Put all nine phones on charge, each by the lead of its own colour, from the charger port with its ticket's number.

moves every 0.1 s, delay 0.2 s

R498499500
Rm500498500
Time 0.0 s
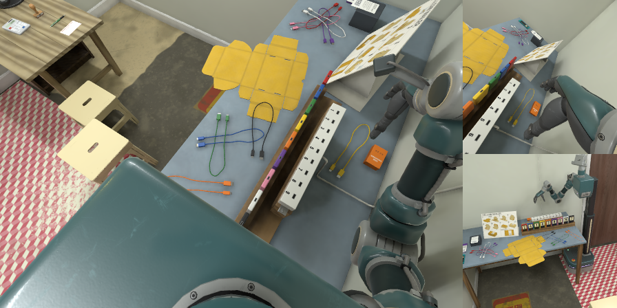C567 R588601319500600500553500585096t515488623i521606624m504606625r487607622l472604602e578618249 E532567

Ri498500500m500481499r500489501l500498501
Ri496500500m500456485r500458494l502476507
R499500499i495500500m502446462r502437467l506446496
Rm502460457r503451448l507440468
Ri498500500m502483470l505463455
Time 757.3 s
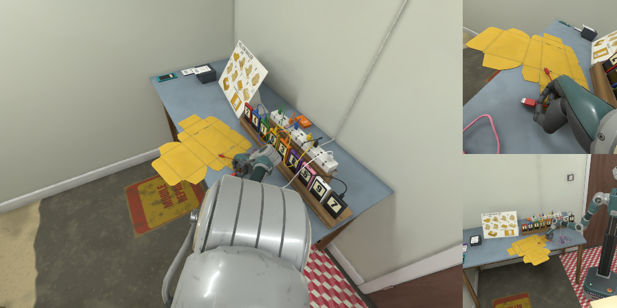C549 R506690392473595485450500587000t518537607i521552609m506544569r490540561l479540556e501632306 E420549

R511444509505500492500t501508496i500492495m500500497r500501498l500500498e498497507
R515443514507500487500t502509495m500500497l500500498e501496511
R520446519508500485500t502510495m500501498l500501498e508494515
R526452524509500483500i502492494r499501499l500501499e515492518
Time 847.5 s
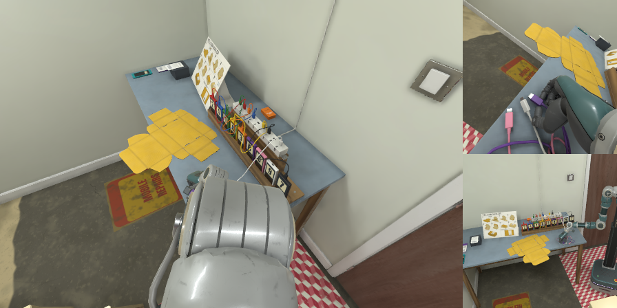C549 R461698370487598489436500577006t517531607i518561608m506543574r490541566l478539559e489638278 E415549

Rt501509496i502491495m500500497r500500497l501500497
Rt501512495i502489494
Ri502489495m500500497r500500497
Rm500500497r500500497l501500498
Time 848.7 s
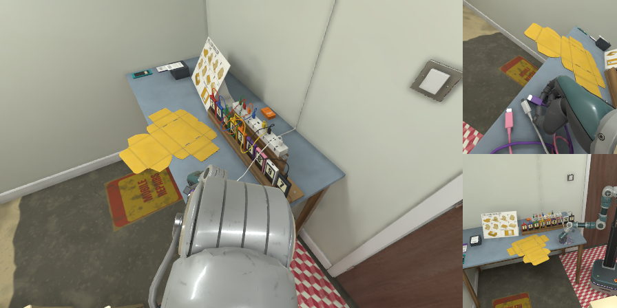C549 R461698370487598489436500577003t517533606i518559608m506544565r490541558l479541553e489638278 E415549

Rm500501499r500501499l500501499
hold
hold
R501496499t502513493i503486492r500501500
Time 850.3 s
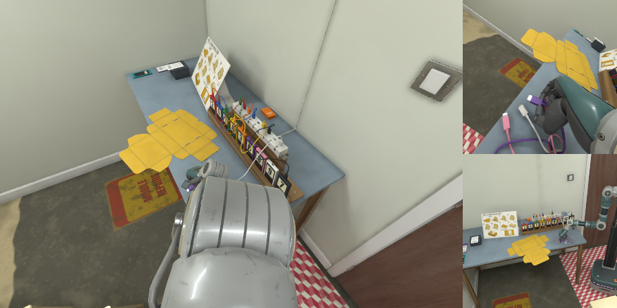C549 R461686371484598489439499580002t517534606i518558608m506545563r490543556l478542551e487637276 E415549

R499440509498510507500e483495514
R498438512497510507500e482493520
R496438513497511507500e481491525
R496438515496511506500e480489530
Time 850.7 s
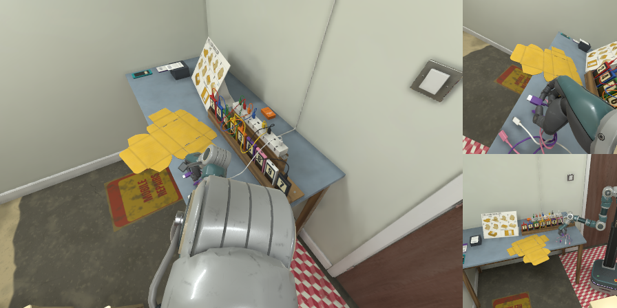C549 R461663374473596490450495587002t517534606i518558608m506545563r490543556l478542551e480635280 E415549

R496438516496511506500e480487534
R496439518497512506500e480484535
R496439518499512507500e480481535
R498439519500512507500
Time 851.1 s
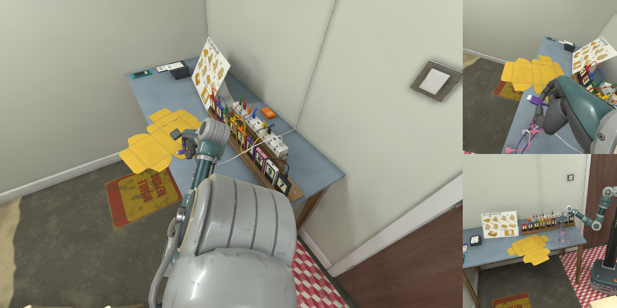C549 R458638381462592490466496594002t517534606i518558608m506545563r490543556l478542551e472630293 E415549

R499440519502512508500
R501441520504513508500
R502443521505513508500
R503448520506512507500
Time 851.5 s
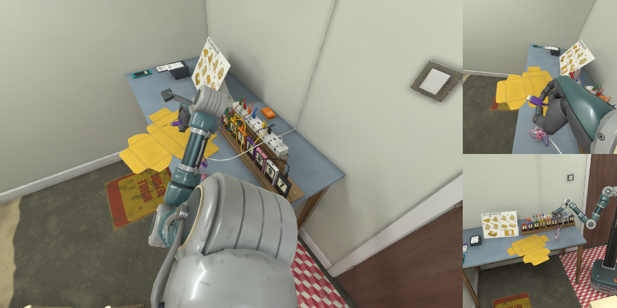C549 R457613389452588498484493598002t517534606i518558608m506545563r490543556l478542551e464621306 E415549

R504454518506512507500
R504460515506510506500
R503465512505509505500
R502473510504507504500
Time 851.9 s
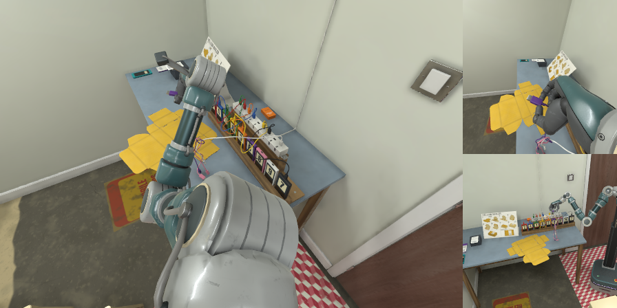C549 R457592398444582514503485599002t517534606i518558608m506545563r490543556l478542551e460613314 E415549

R502480507503505503500
R501489503
R501496500501501500500
hold
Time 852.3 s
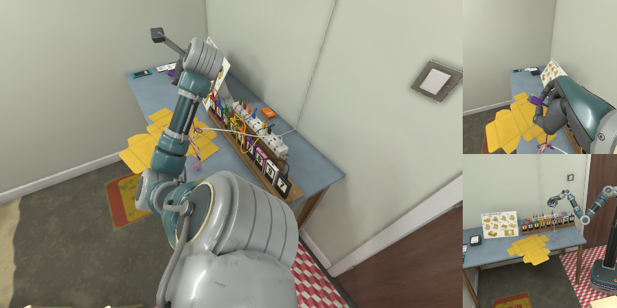C549 R458582403442578523512480597002t517534606i518558608m506545563r490543556l478542551e458609318 E415549

hold
R502499498
hold
hold
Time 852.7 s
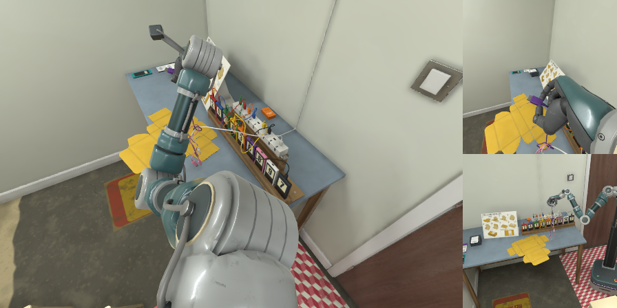C549 R457582403442578524513480597002t517534606i518558608m506545563r490543556l478542551e458609317 E415549

hold
hold
hold
hold
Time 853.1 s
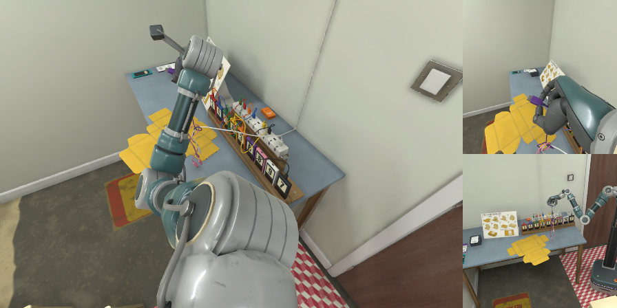C549 R458582403442578524513480597002t517534606i518558608m506545563r490543556l478542551e458609317 E415549

hold
hold
hold
hold
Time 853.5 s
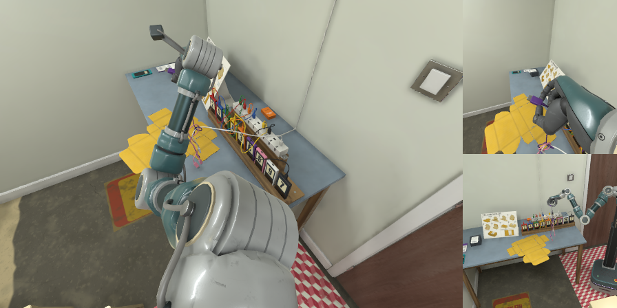C549 R458582403442578524513480597002t517534606i518558608m506545563r490543556l478542551e458609317 E415549

hold
hold
hold
hold
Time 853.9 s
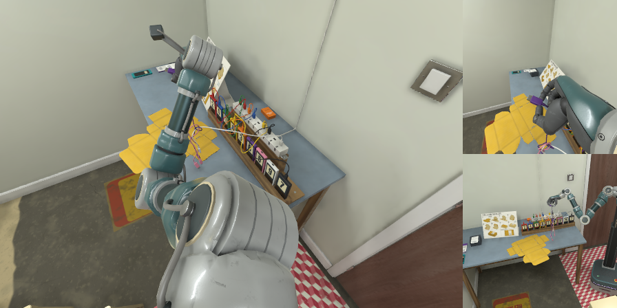C549 R458582403442578524513480597002t517534606i518558608m506545563r490543556l478542551e458609317 E415549

hold
R493493499
R485488499501501500500
R481485498
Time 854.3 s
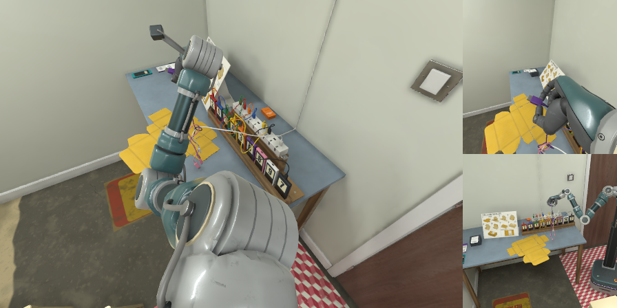C549 R457582403442578524513480597002t517534606i518558608m506545563r490543556l478542551e458609318 E415549

R481485498501501500500
R482484498502501500500
R482484499502501500500
R482485498
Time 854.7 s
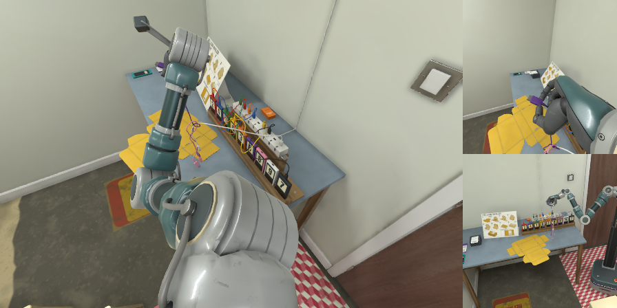C549 R450577403442578525514479597002t517534606i518558608m506545563r490543556l478542551e456607317 E415549

R482485498501501500500
R482485498501501500500
R482485498502501500500
R482485499502501500500
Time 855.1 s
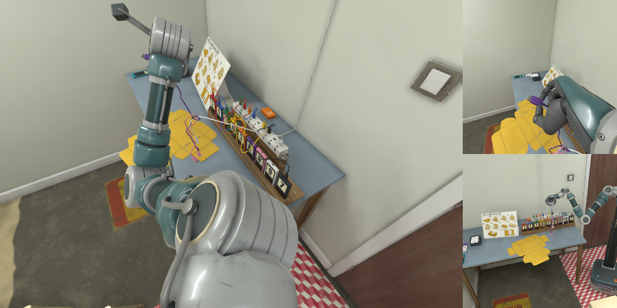C549 R442571403443577528515477596002t517534606i518558608m506545563r490543556l478542551e453604317 E415549

R481485499
R481484498501501500500
R483485498501501500500
R490491498501501500500
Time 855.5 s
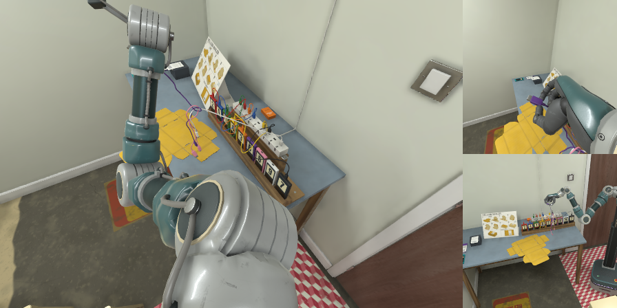C549 R433564403444577530517475595002t517534606i518558608m506545563r490543556l478542551e449600318 E415549

R497496498
hold
hold
hold
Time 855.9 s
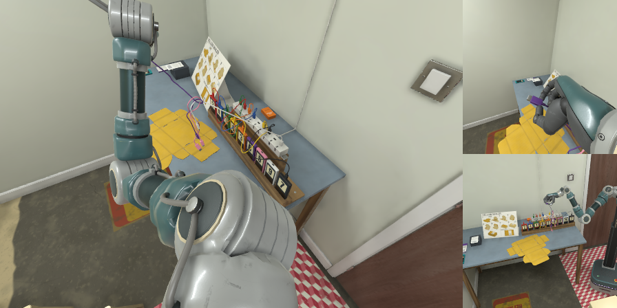C549 R429561403444577531518474595002t517534606i518558608m506545563r490543556l478542551e448599318 E415549

hold
R502499498
hold
hold
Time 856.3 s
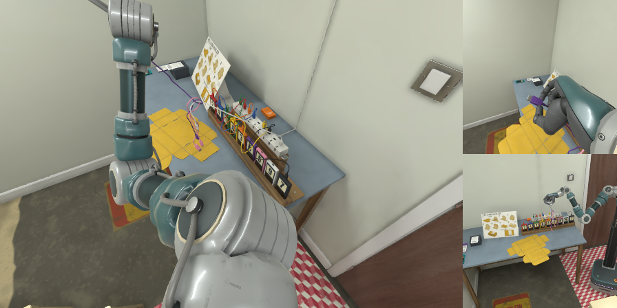C549 R429561403444577531518474595002t516534606i518558608m506545563r490543556l478542551e448599317 E415549

hold
hold
hold
hold
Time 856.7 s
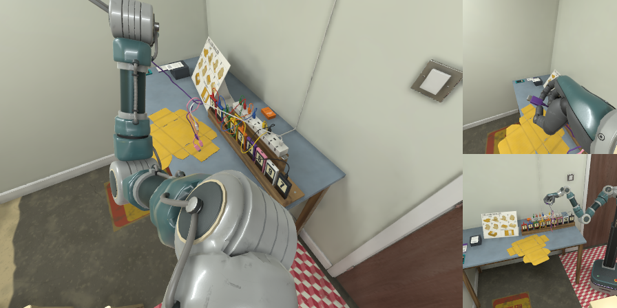C549 R430561403444577531518474595002t516534606i518558608m506545563r490543556l478542551e448599317 E415549

hold
R495494498
R489490498501501500500
R486488498
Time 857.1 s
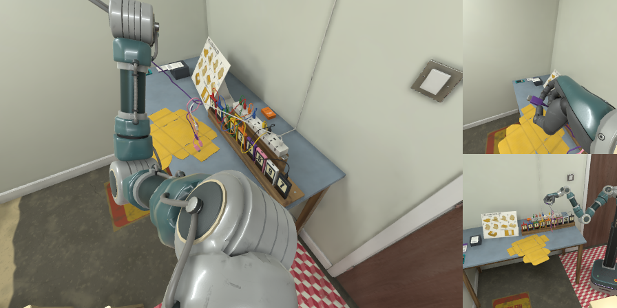C549 R430561403444577531518474595002t516534606i518558608m506545563r490543556l478542551e448598317 E415549

R486488498
R487488498501501500500
R487488498
R486488498501501500500
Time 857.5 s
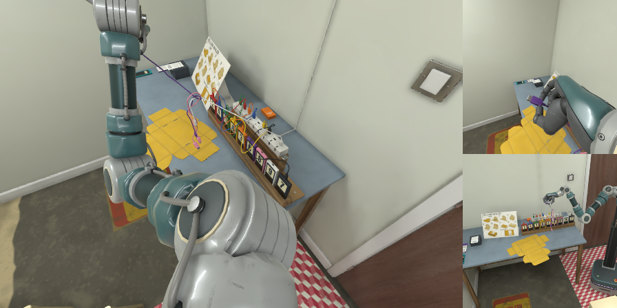C549 R424557403445577532519473595002t516534606i518558608m506545563r490543556l478542551e446595318 E415549

R486488498501501500500
R486488498
R486488498502501500500
R487488499
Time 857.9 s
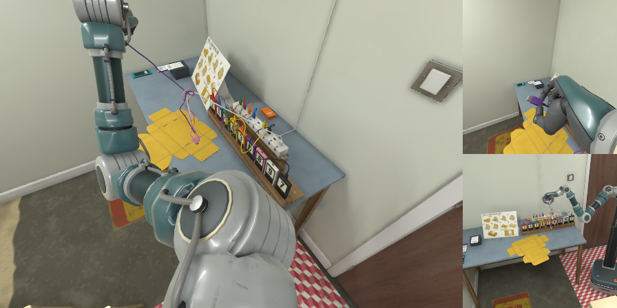C549 R418552403445576534520472594002t516534606i518558608m506545563r490543556l478542551e443592317 E415549

R488489498
R493493498
R498497498
hold
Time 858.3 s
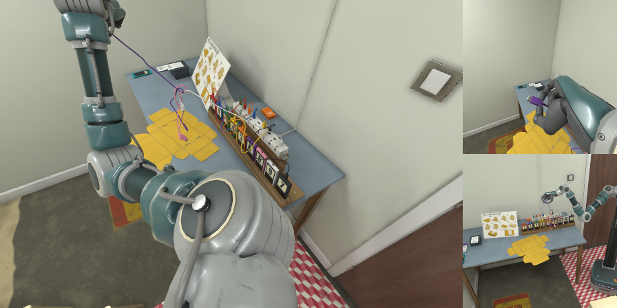C549 R412548403446576536521471593002t516534606i518558608m506545563r490543556l478542551e441589317 E415549

hold
hold
hold
hold
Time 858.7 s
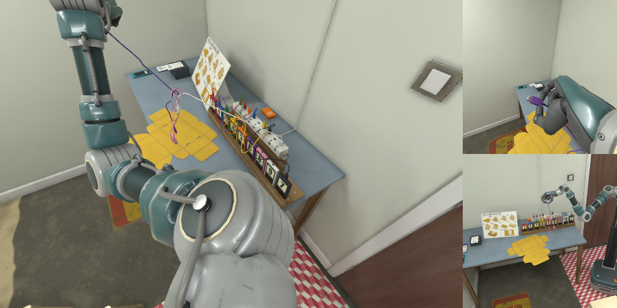C549 R412548403445576536521471593002t516534606i518558608m506545563r490543556l478542551e441589317 E415549

hold
hold
hold
hold
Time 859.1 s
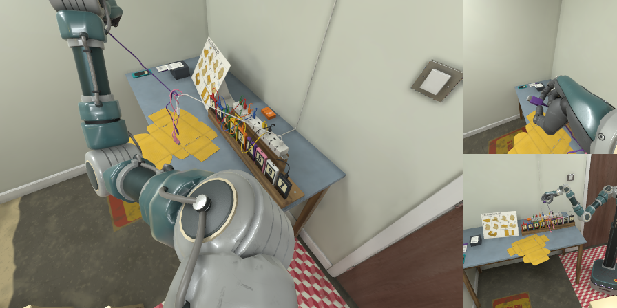C549 R412548403445576536521471593002t516534606i518558608m506545563r490543556l478542551e441589317 E415549

hold
hold
hold
hold
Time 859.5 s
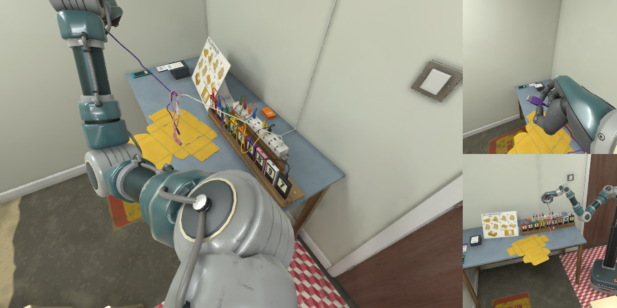C549 R412548403445576536521471593002t516534606i518558608m506545563r490543556l478542551e441589317 E415549

hold
hold
hold
hold
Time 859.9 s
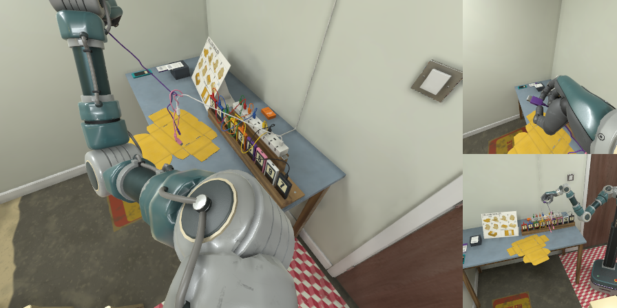C549 R412548403445576536521471593002t516534606i518558608m506545563r490543556l478542551e441589317 E415549

hold
R496495499
R491491499501501500500
R488489498
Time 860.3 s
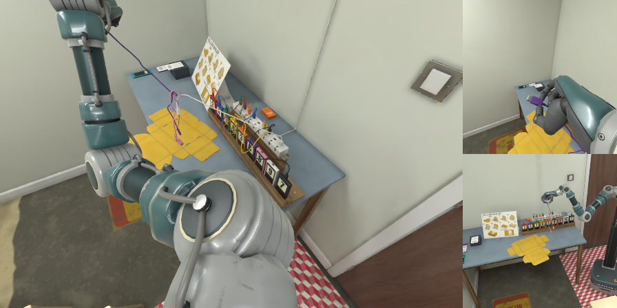C549 R411547403445576536521471593002t516534606i518558608m506545563r490543556l478542551e441588317 E415549

R487489497501501500500
R488489498501501500500
R489490498
R494493498
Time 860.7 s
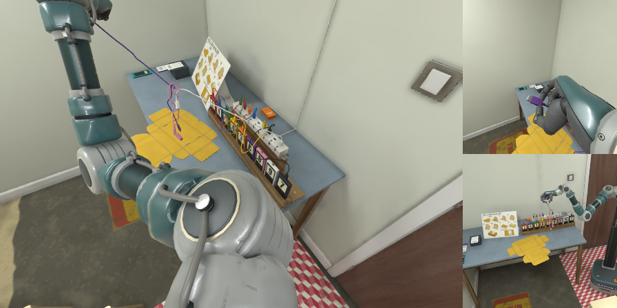C549 R405543403446575538522470593002t516534606i518558608m506545563r490543556l478542551e439584317 E415549

R498496498
hold
hold
hold
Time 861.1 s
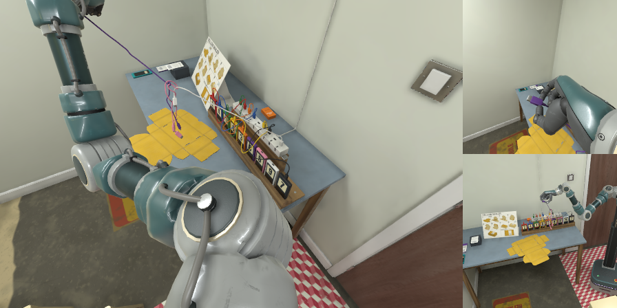C549 R403542403446575538522469593002t516534606i518558608m506545563r490543556l478542551e438583317 E415549

hold
hold
hold
hold
